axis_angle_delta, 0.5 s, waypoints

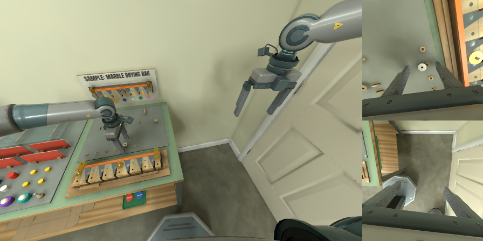R 475 -321 277, 0 0 -100, 0 -100 0, 128. L 536 283 24, 0 4 -100, -100 -1 0, 78. Base. Camera 136 -6 598, 70 -5 -72, -7 -100 0

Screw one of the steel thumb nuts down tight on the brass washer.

right position: 0.0 0.0 0.0; rotation: -0.48 -0.88 -0.04 0.1
left position: 0.0 0.0 -0.6; rotation: 0.43 -0.45 0.78 0.3; gripper: 3.8
base: 0.0 0.0 0.0
